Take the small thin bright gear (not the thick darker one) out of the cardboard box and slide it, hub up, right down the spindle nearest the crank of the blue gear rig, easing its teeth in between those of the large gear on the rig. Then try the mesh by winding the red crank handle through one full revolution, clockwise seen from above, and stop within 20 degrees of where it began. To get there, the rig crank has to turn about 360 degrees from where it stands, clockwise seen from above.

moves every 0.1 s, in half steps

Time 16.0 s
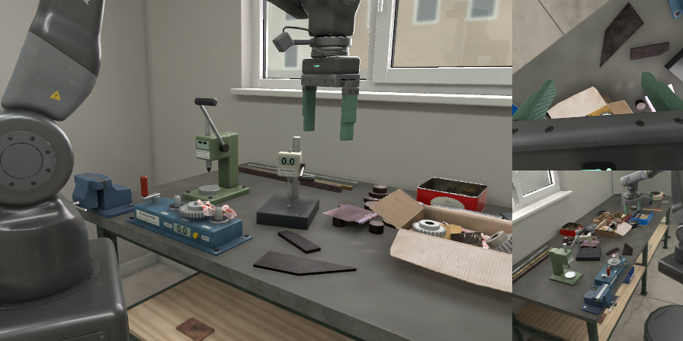C513 R533525426500600500460500592110e456422398

R499498498
R504500502500492500500
R512504506502482499500
R523512513501464497500
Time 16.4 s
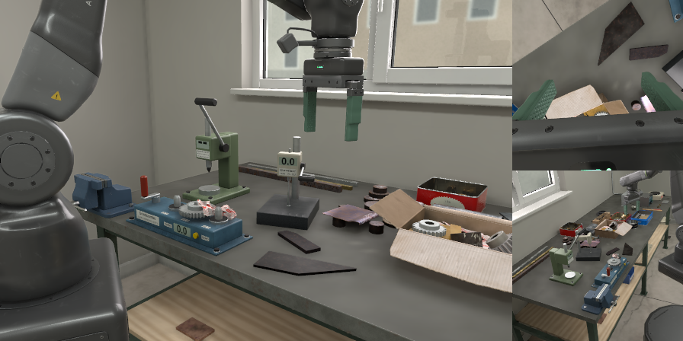C513 R535525427500600501451500587110e457423399

R537518518499444496500
R550522526499428496500
R556524529498418494460
R558526531498414494460
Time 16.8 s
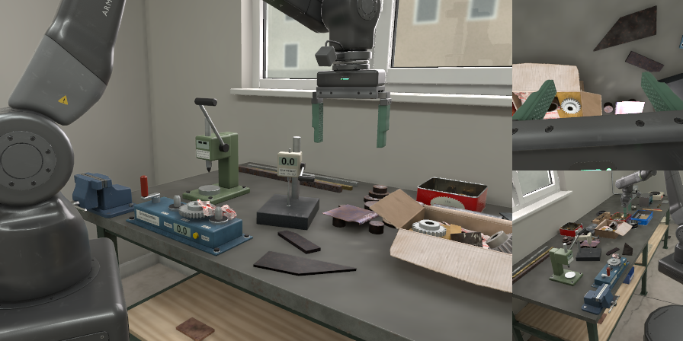C513 R546530433503600500413503549110e466427404

R559526532497412492460
R560526531495412493500
R558526531495412493500
R558526531495412493465
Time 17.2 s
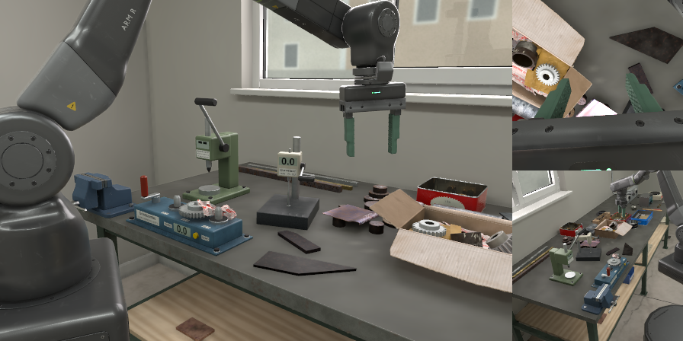C513 R559536440507600501401507486060e476434410

R558524531494412492500
R560524531493412493500
R560526531493412493500
R560528531492412491500
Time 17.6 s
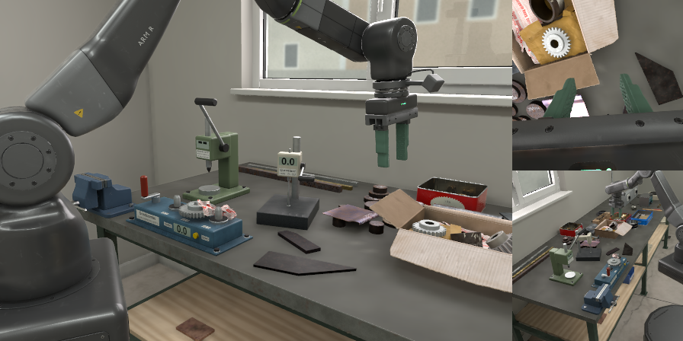C513 R572542447511599502430509429056e486443416

R560530531492412491500
R563540532490414492500
R566556529488418494500
R561566526490428492500
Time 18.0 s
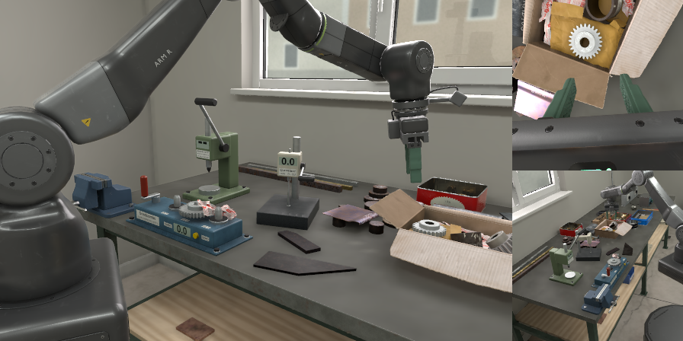C513 R586553454515599502485504401056e496455422

R552568520493442493500
R541556513494458495500
R527542508496474498500
R515524504499488498500
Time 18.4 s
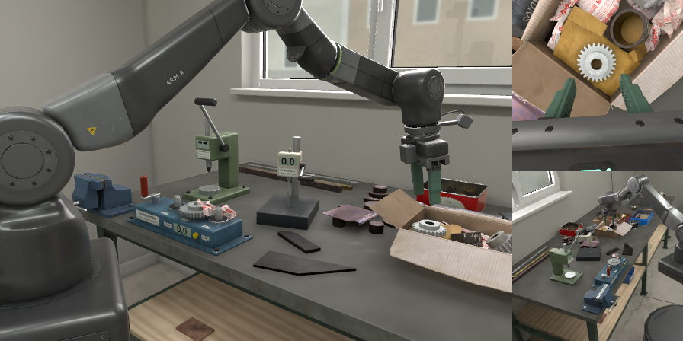C513 R594564457517599502512500401056e504468426

hold
hold
hold
hold
R497498499500498500500
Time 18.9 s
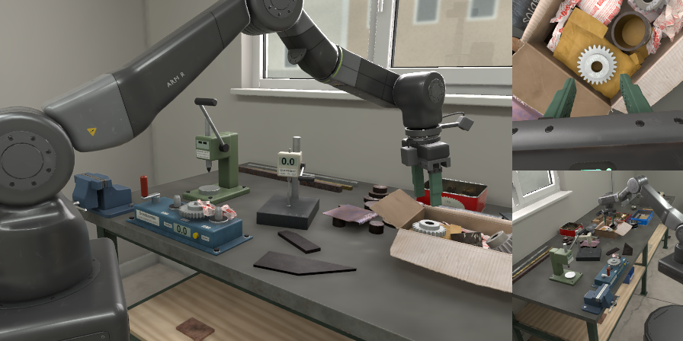C513 R594564457517599502513500401056e504469426

R496496498
hold
hold
hold
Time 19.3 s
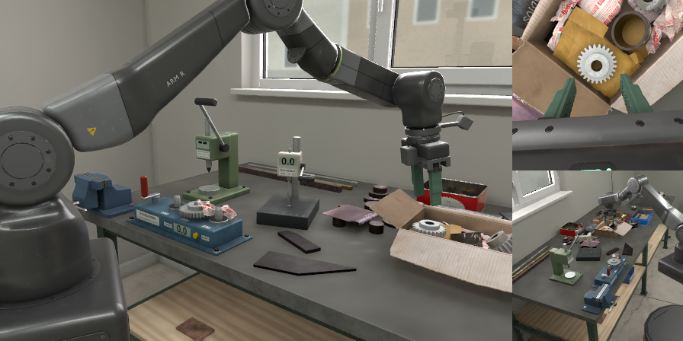C513 R594564457517599502514500401056e504468426

R500510500
R503522501
R508534502
R510540500
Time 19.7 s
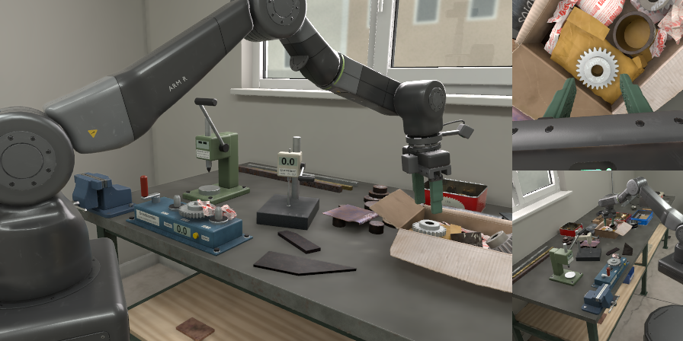C513 R595570457517599502514500401056e506471427

R510540500
R507534500
R506528501
R506522501
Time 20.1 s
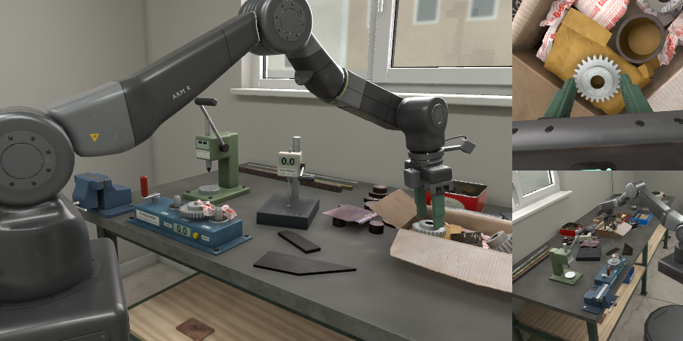C513 R597577457517599502514500401056e509477428

hold
R499502498
R499498498
R499498498500500500493
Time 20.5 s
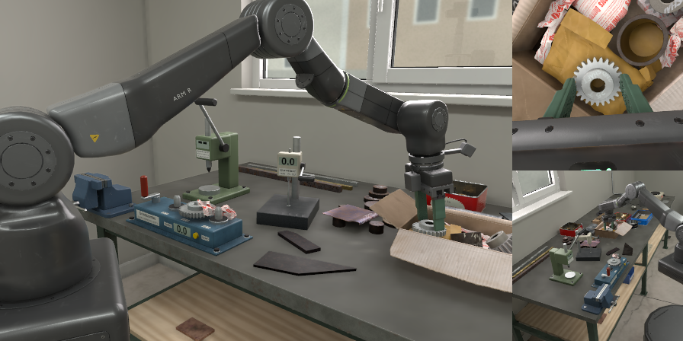C513 R598578457517599502514500401056e509479429

hold
hold
hold
R499498498502500499493
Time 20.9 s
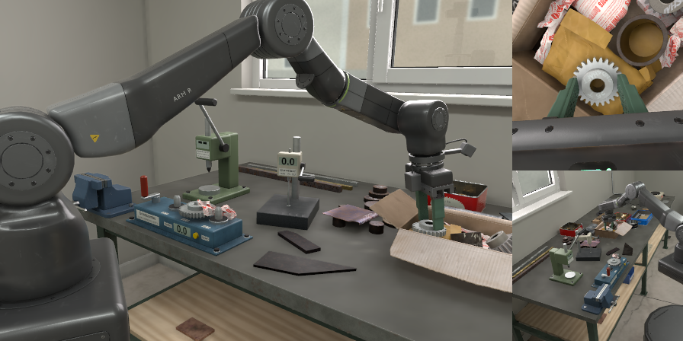C513 R598578457517599502514500401042e509479429

hold
R499498498500500500493
hold
R497498499500500500493
R497498499500500500504
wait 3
R499498498
hold
hold
R497484499
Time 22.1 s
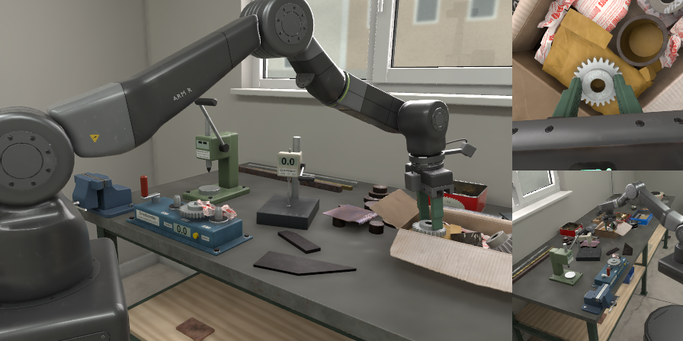C513 R598578457517599503514501401041e509479428

R492468498
R481442496
R467422494
R451410495
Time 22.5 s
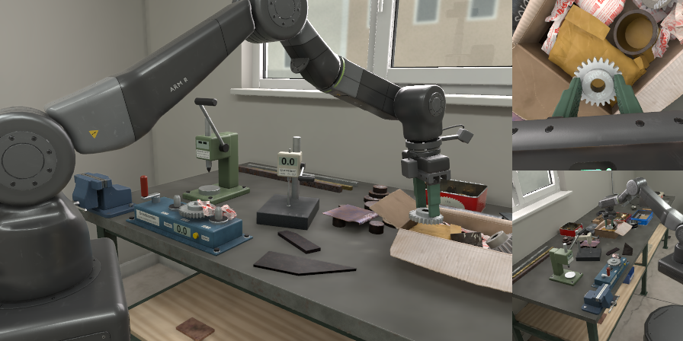C513 R594569457517599503514500401041e505470427

R436412495500498500500
R422428500500492500500
R409448505498488501500
R396470511498484501500
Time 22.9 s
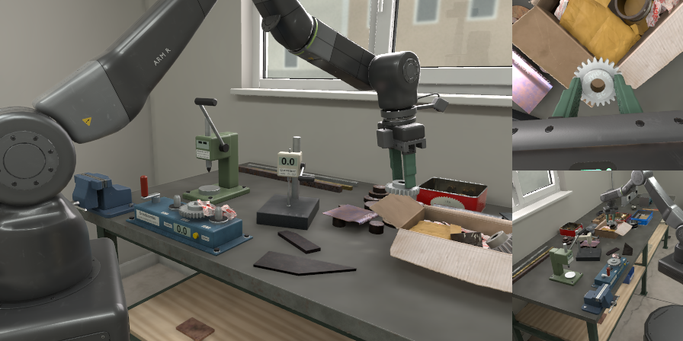C513 R578554457517599503519500402041e492453424

R393484513498480501500
R391492514499480503500
R391494514501480502500
R391494514500480500500
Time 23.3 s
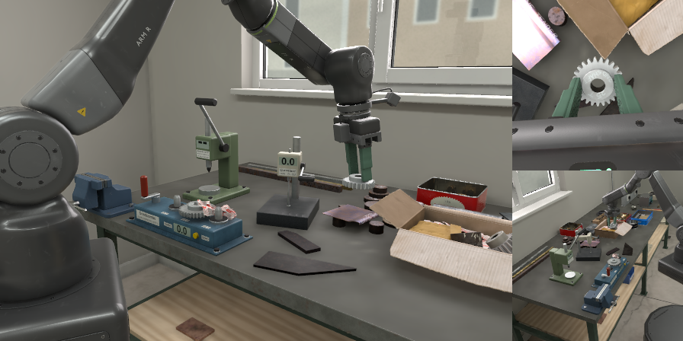C513 R555553460516599505533500405041e478441423

R391492514500480500500
R391492514499478503500
R393494513499478503500
R393494513500480500500
